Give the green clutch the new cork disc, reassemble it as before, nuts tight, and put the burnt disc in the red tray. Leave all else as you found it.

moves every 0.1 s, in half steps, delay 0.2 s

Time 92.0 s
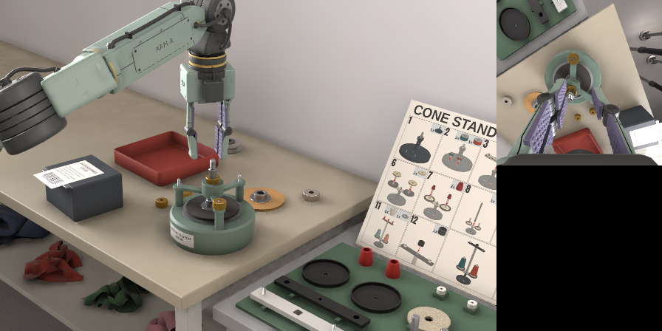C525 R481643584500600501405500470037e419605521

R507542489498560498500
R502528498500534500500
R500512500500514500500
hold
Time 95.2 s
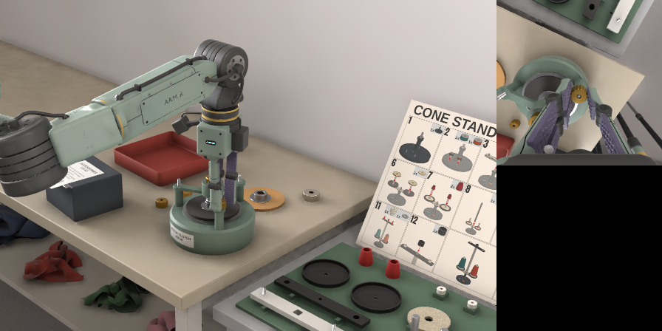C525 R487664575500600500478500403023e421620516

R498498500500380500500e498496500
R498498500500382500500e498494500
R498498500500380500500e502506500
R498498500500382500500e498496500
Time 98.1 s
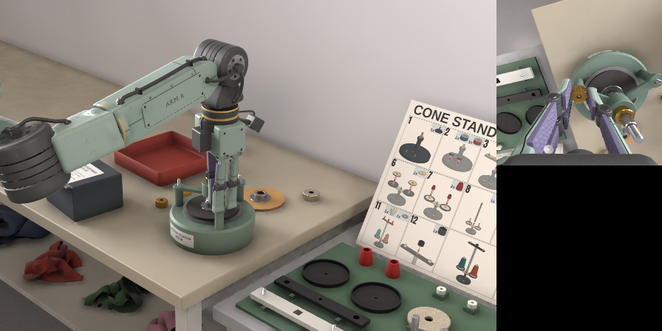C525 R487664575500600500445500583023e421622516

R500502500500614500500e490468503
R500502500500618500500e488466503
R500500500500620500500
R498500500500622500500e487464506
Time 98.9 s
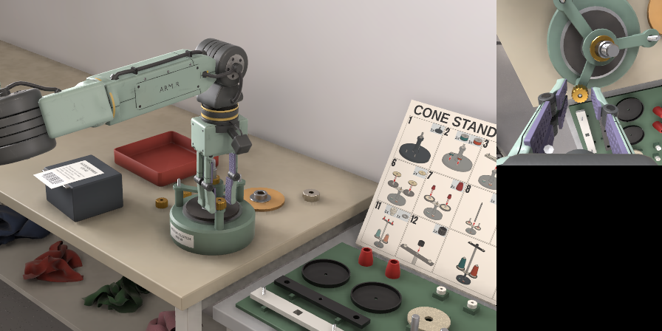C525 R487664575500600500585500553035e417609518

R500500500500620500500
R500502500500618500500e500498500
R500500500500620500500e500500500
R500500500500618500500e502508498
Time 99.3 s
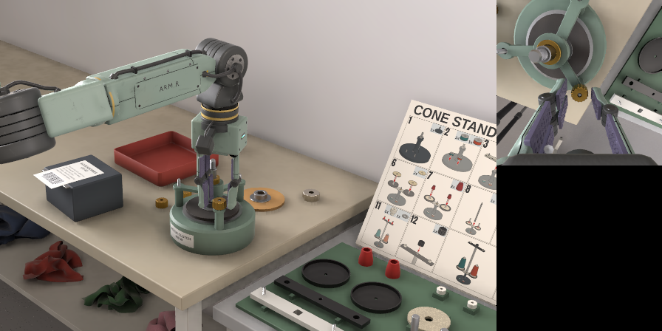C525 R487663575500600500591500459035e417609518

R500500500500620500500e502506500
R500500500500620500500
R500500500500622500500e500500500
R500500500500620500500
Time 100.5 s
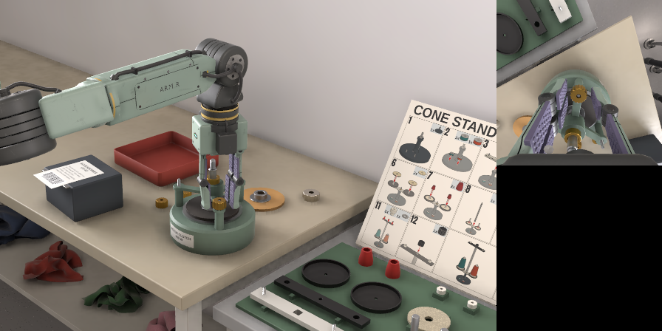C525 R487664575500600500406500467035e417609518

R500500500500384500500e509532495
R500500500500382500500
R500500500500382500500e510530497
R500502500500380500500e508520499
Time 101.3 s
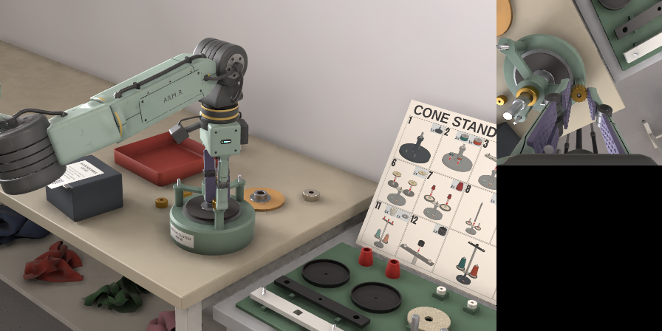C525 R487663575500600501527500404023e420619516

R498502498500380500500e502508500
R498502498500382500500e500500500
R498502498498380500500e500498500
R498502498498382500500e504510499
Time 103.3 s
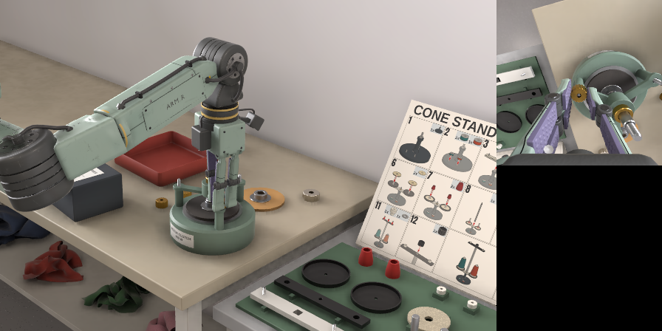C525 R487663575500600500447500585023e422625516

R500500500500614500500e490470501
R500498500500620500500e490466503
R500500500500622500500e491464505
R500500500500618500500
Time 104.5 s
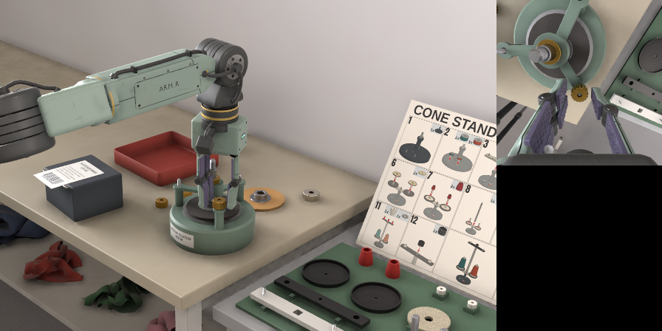C525 R487663575500600500591500459035e417609518

R500500500500622500500
R500502502500618500500e502506498
R500500500500620500500
R500500500500618500500e500500500
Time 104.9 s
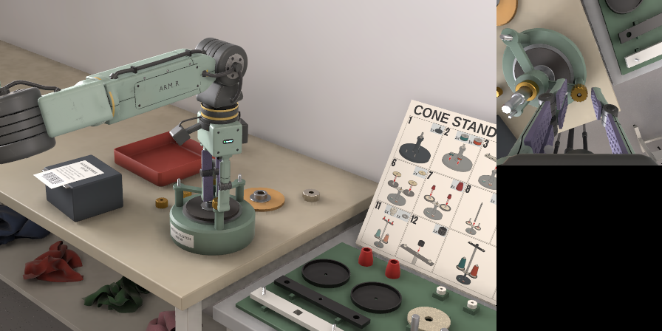C525 R487663575500600500525500403035e417609518

R500498498500618500500e500502500
R500500500500618500500
R500500500500616500500e502504500
R500500500500602500500
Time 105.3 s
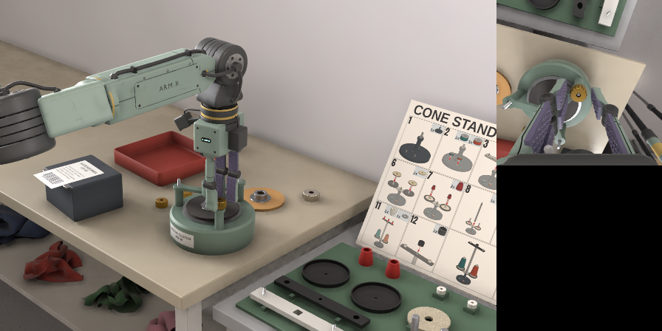C525 R487663575500600500443500418035e417609518

R500502500502572500480
R500500500500504500500
R500500500500440500500
R502500500500402500500e509532493
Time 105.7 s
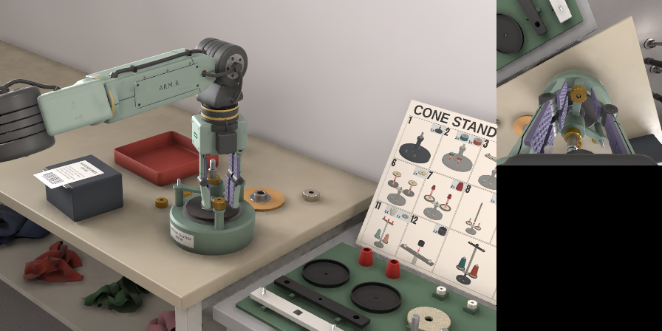C525 R487663575500600500406500466034e417608518

R500500500500386500500e509530495
R500500500500378500500
R500500500500380500500e509534495
R500500500500380500500
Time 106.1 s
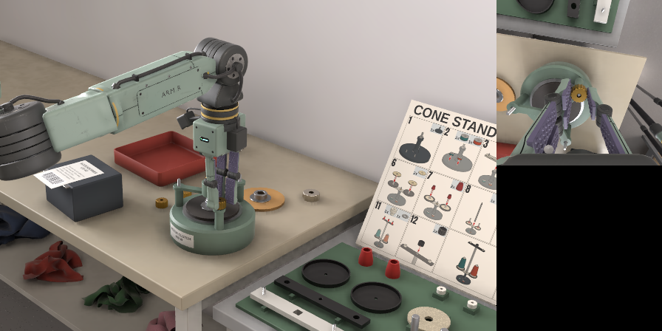C525 R487663575500600500452500412023e419614517

R500500500500382500500e500500500
R500500500500382500500e496494499
R500500500500380500490e502506500
R498500500500378500500e500500500
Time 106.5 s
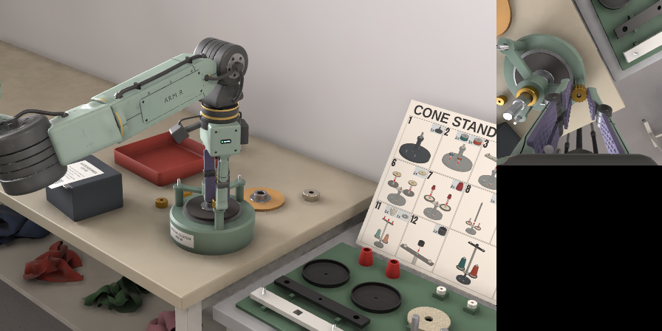C525 R487663575500600500527500404023e420619516

R498500500500380500500e498496500
R498500500500380500500e498496500
R498500500500382500500e498494500
R498500500500382500500e500504498
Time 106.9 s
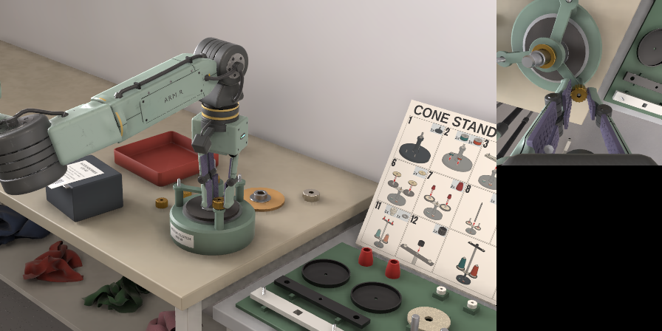C525 R487663575500600500596500471023e420619516

R498500500500380500500e498500498
R498500498500378500500e496496499
R498500498500382500500e500506498
R498500498500380500500e496496499
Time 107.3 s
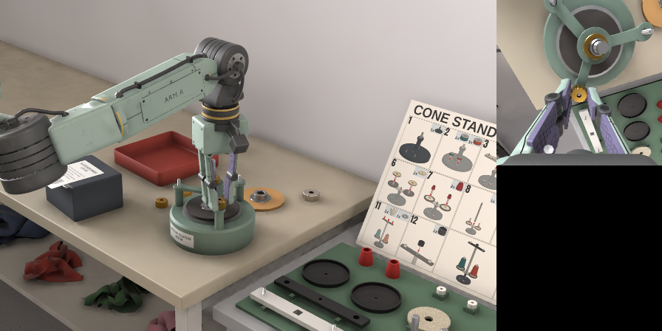C525 R487663575500600500584500555023e420619517

R498500498500380500500e498500498
R498500498500382500500e502512498
R498500498500384500500
R498500498500400500500e506526497
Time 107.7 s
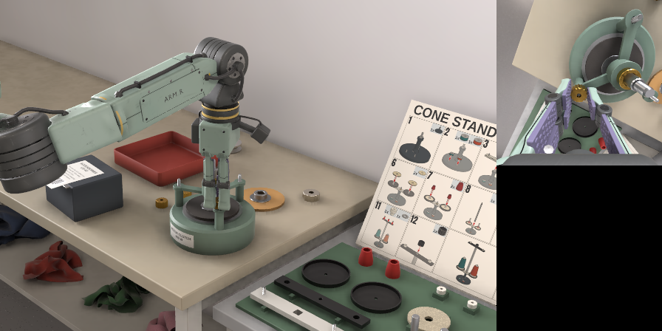C525 R487663575500600500511500599023e420618517

R500500498500424500500
R500500498500456500500
hold
hold
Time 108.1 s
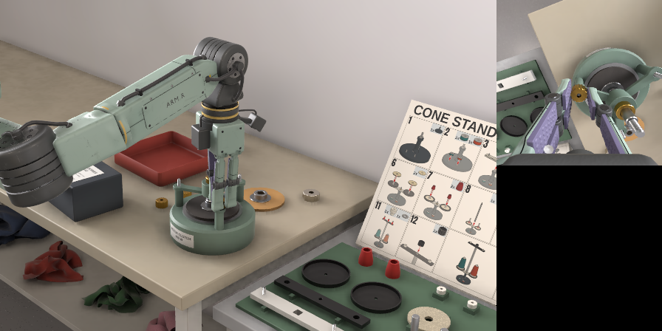C525 R487663575500600500448500585023e422623516

hold
R500500498500540500512e494486499
R500500498500580500500
R500500500500604500500e490474499
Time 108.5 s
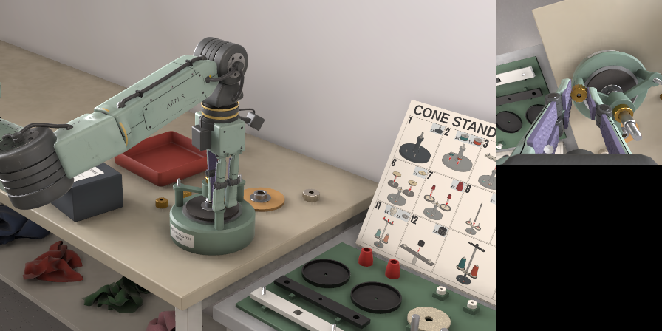C525 R487663575500600500445500583023e422624516

R500500500500616500500
R500498500500620500500e488468502
R500500500500618500500e486466502
R500500500500622500500e486462504
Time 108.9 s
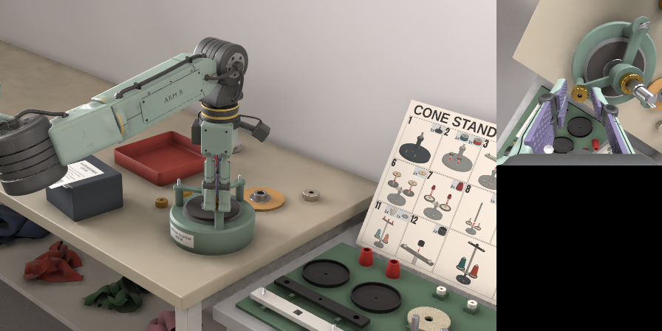C525 R487663575500600500522500598035e421619516

R500500500500618500500e487462506
R500500500500620500500
R500500500500618500500
R500498500500620500500e496492501
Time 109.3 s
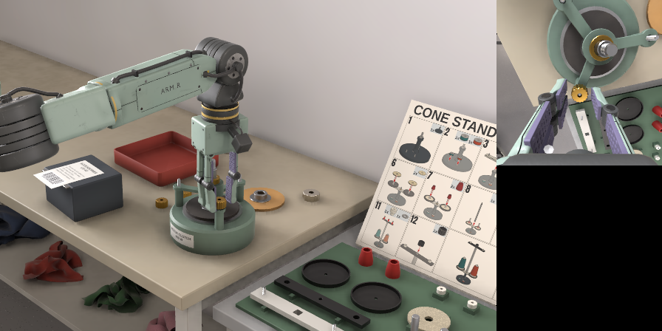C525 R487663575500600500590500544035e418611518

R500498500500618500500
R500500500500616500500e500504498
R500500500500620500500e500504498
R500502502500620500500e504510498
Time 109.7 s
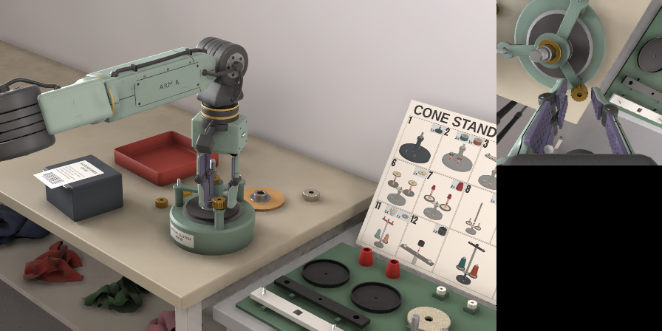C525 R487663575500600500595500469035e417608518

R500500500500620500500
R500500500500618500500e500504498
R500500500500618500500
R500500500500620500500e502504500
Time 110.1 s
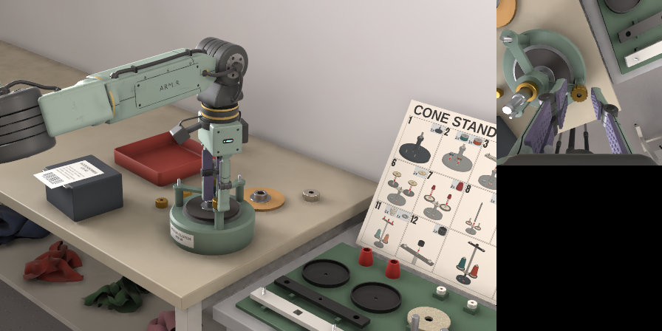C525 R487663575500600500526500403035e417609518

R500500500500618500500
R500500500500620500500e498498500
R500500500500614500500e500502500
R500500500500598500500
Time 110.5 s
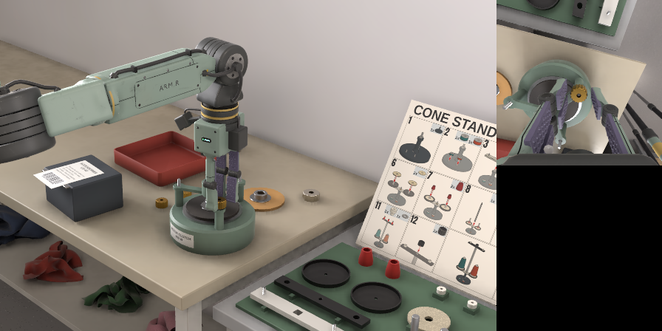C525 R487663575500600500441500419035e417609518

R500500500500572500480e500498500
R500500500500504500500
R500500500500438500500
R500500500500400500500
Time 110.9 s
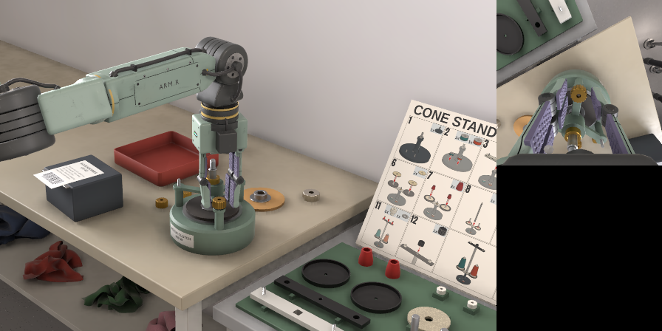C525 R487663575500600500406500466035e417608518

R498500500500386500500e511536495
R498500500500382500500
R498500500500382500500e510532497
R498500500500378500500e502506500
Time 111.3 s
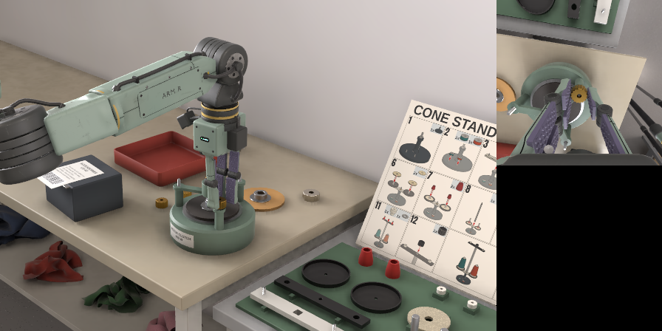C525 R487663575501600500452500412024e419615517

R498500500500378500500e498494500
R498500498498380500500
R498500498498382500500e500500500
R498500498498382500500e496490501
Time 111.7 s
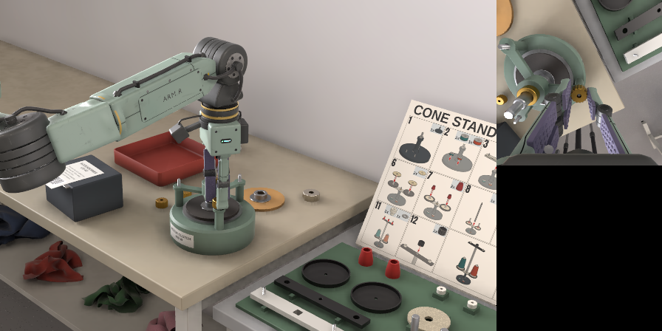C525 R487663575501600500538500407023e420618516

R498500498498380500500e500496502
R498498498498380500500e498490502
R498498498498382500500e500500500
R498498498498380500500e502502500
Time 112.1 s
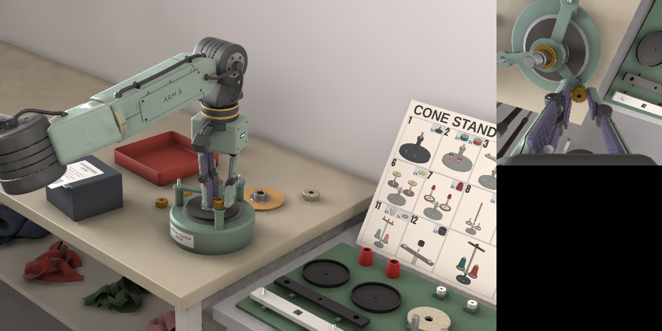C525 R487663575500600500595500470023e420619516

R500498498500382500500e498494500
R500498498500380500500e500500500
R500496498498378500500e496490501
R500496498500378500500e498496500
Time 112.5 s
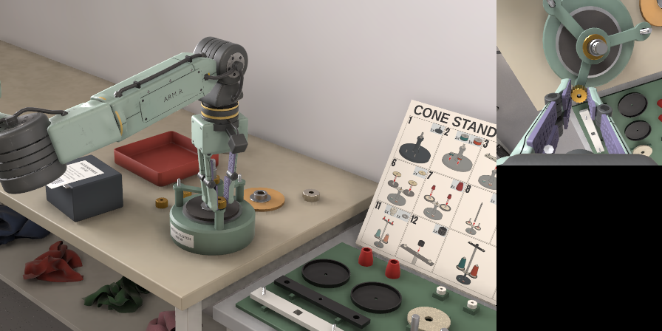C525 R487663575500600501584500554023e420618516

R500496498500380498500e502512498
R500496498500380498500e500494502
R500494498500382500500e498492500
R500496500500400500500
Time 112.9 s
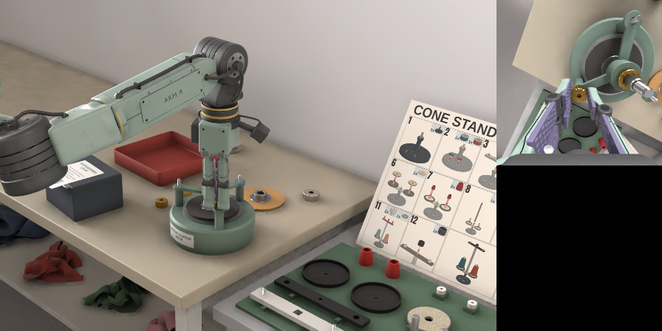C525 R487663575500600500511500599023e420619516

R500500500500424500500e506518499
R500500500500456500500
R500498500500484500500
hold
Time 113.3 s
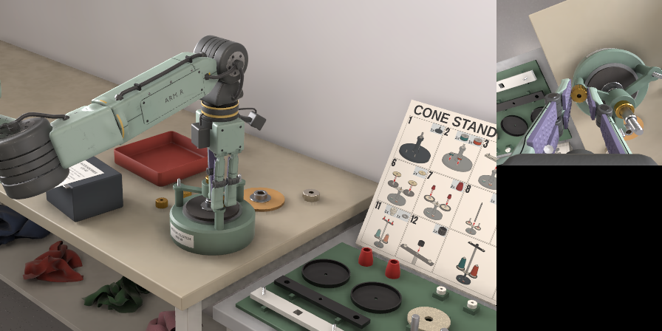C525 R487662575500600500451500587023e421620516

hold
hold
hold
R500502500
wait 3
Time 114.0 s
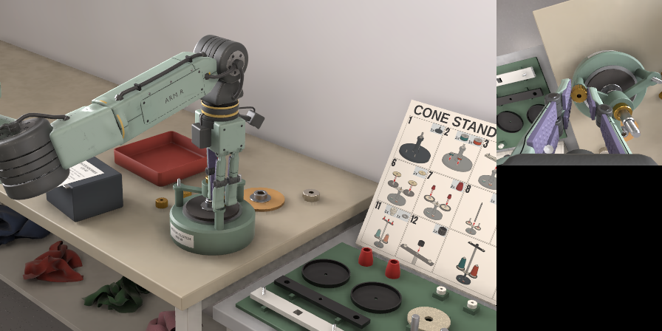C525 R487662575500600500445500584023e421621516

R500488500
R500474500
R496454502500502500500
R491438507500506500500e497462510
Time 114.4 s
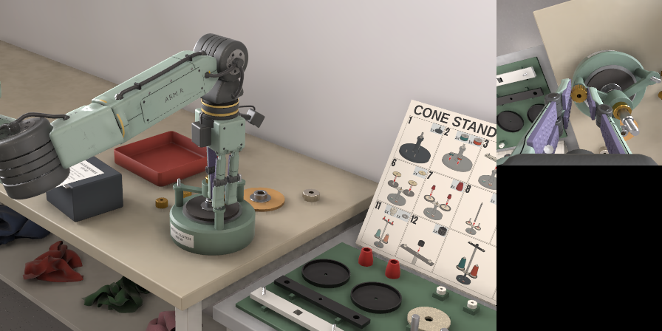C525 R487661575500600500445500584023e421620516

R472428522500514500500e491450511
R450424539500520500500e487448512
R428446555500528500500e483452508
R412474570500534500500e479456507
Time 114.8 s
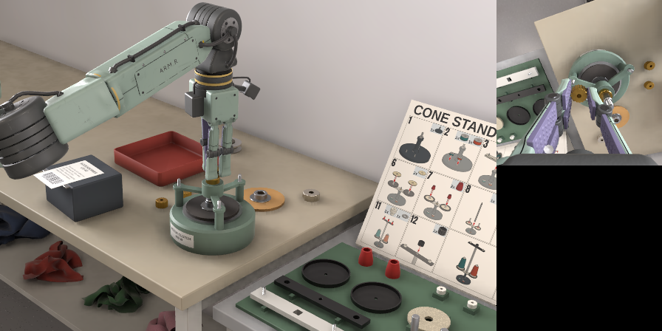C525 R483647578500600500452500588023e420613518

R403494577500540502500e489474505
R401506577500544502500e501490506
R410526570502546502500e515508506
R423550560502546502500e519516504
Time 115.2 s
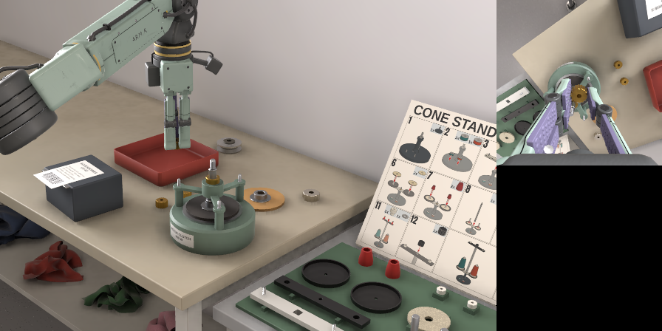C525 R464642593501600499476501597023e416604520

R447574543502546504500e512516498
R469592524502544502500e501512496
R487602510502540502500e499516492
R496602502502536500500e501520492
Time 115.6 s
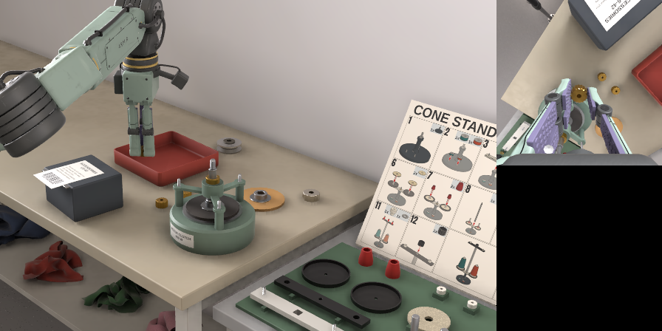C525 R450654604500600499510501600023e419606521

R500602500500528500500e507522493
R500594500500520500500e512526497
R500572500502514498500e508522497
R500550500502508498500
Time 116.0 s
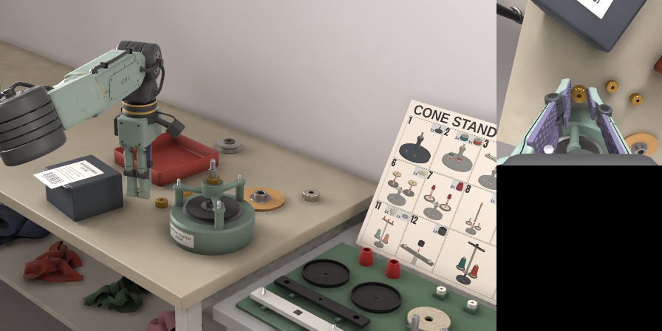C525 R449676605499600500533501595023e420609520

R498532500
R500520500
R500512500
hold
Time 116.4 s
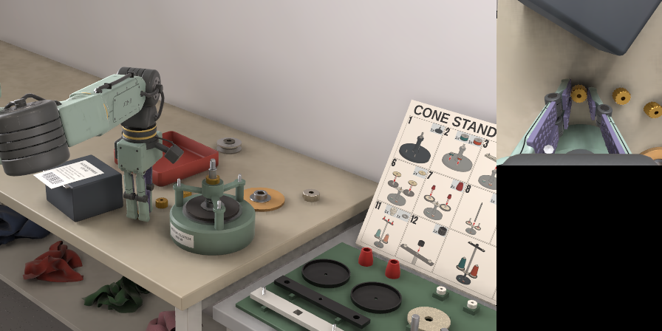C525 R449686605500600500538500593023e422614519

hold
R500502500500500500514
hold
hold
hold
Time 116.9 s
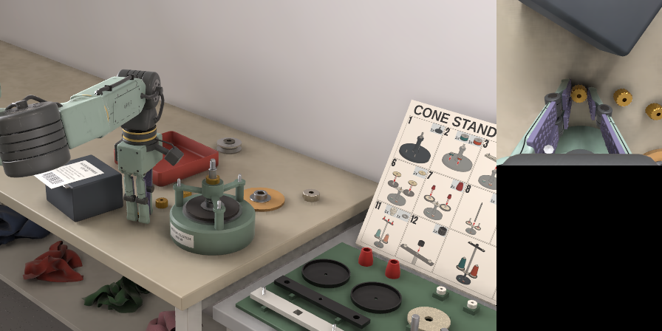C525 R449686605500600500538500593024e422614519

hold
hold
R500492500
R500480500
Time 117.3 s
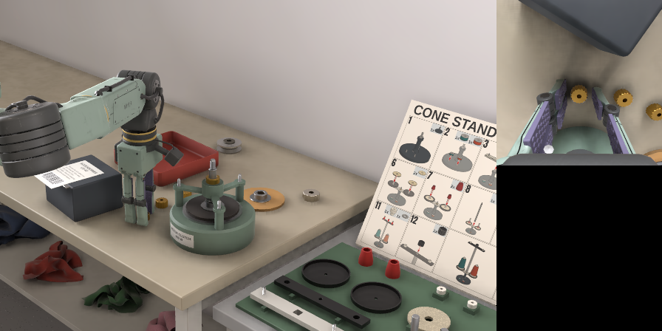C525 R449687605500600500538500593038e422614519

R500456500500502500500
R500428500500506500500e484466504
R500402500500514500517e490478503
R500386500498524502500e495478505
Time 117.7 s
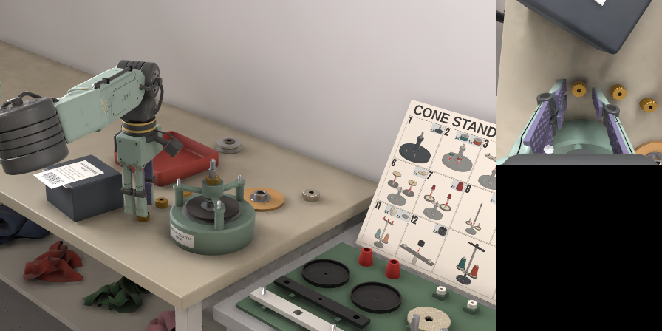C525 R449680605501600500539499592038e421613519

R508382497500536502500e493468511
R521386493500546502500e500472512
R546402482500554500500e510486513
R573432471498560500500e518498514
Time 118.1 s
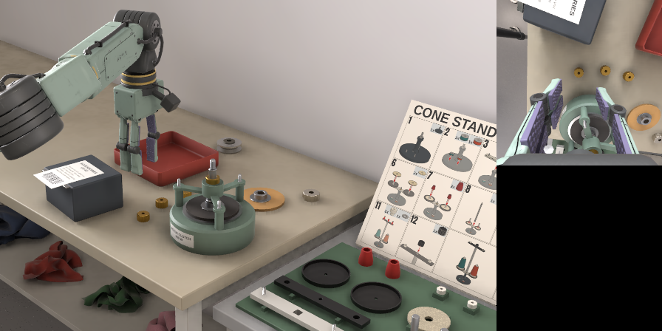C525 R450656604501600500557499582054e419607520

R596460464498564502500
R610484458500560502500
R604500459500552498500
R586510465498542498500
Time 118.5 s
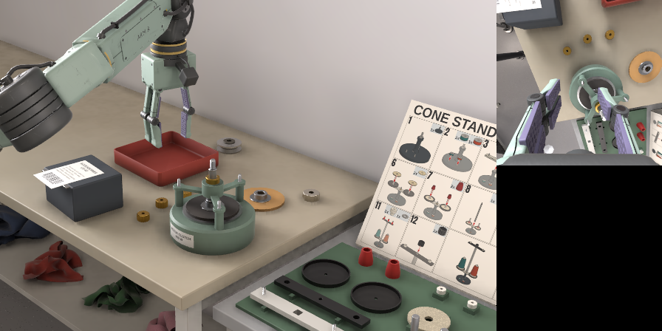C525 R466643598499600500586500550055e421605523

R561518476498532498500
R533526488500520498500
R511524495500510498500
R504512498
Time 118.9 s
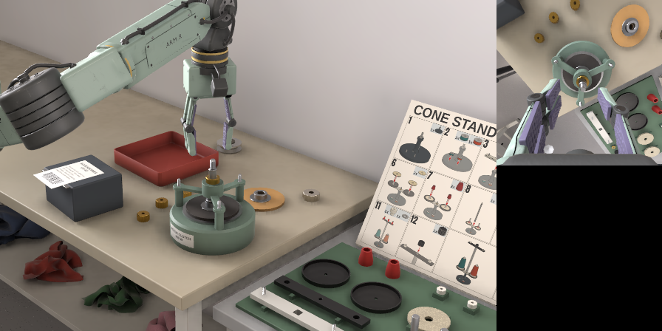C525 R482644592499600500596501526055e425605525

hold
hold
R500512500
R500524502
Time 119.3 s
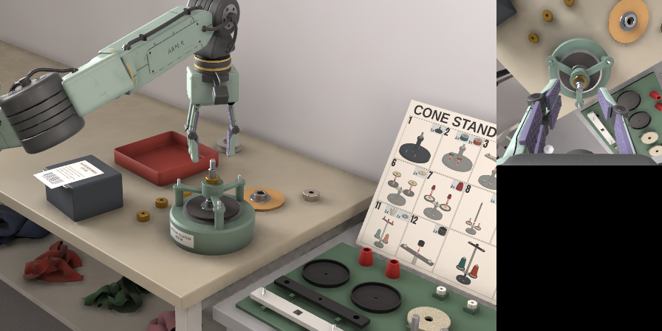C525 R483647591500600500598500522055e425606525

R500540500
R502552500
R500554500e501520492
R500550500
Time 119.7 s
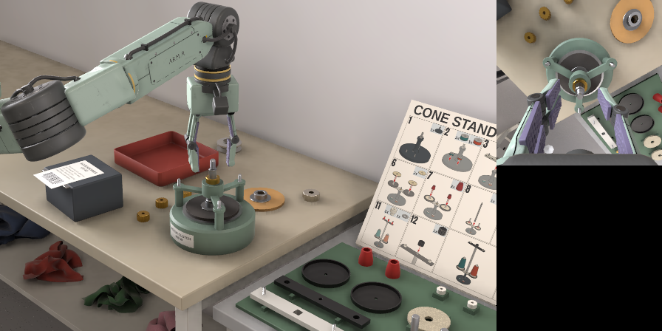C525 R483652592500600500598500522055e426609524

R500536500
R500526500500502500476
R500512500
hold
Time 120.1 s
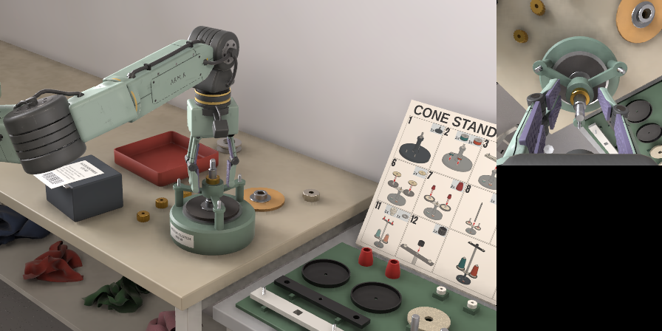C525 R483663592500600500598500522054e426614522

hold
hold
hold
hold
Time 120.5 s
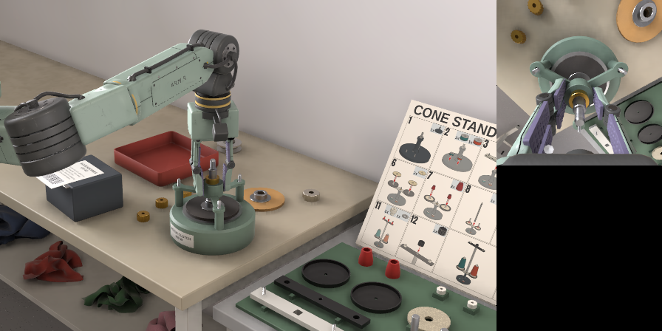C525 R483664592500600500598500521039e426614522

hold
R500498500
R500488500
R500472500
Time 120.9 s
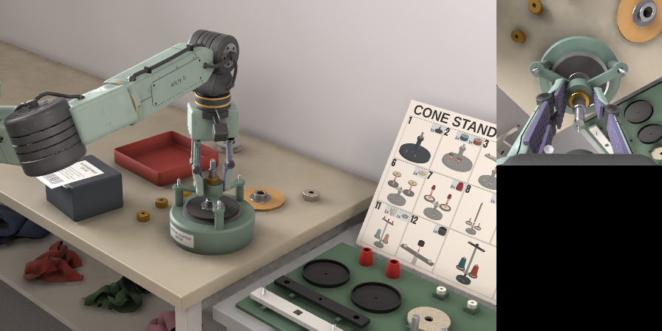C525 R483664592500600500598500521038e426614522

R500456500
R500446500e495470509
R498442500
R500440500
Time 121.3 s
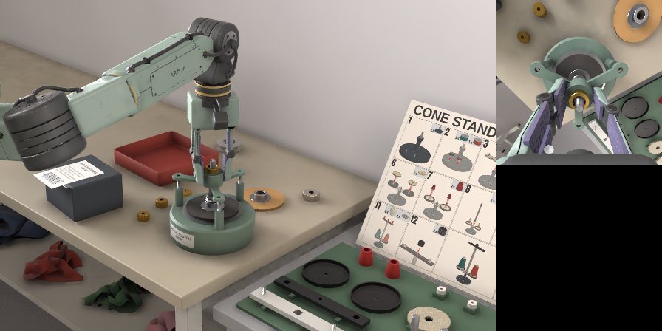C525 R483659592500600500598500521038e426613523

R501442504
R505444511e506472519
R514458532e524480531
R523476556e544492545
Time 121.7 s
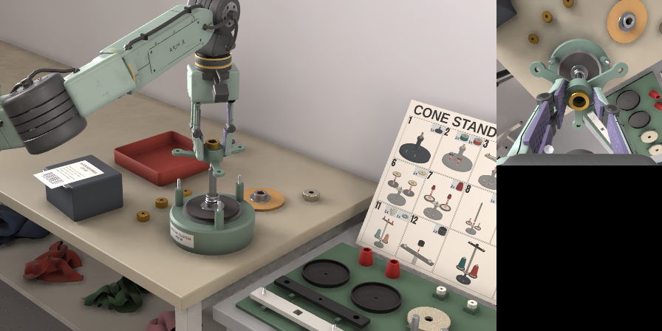C525 R483645592500600500598500521038e426607525

R535490582
R543498599
R546500607
R546500609
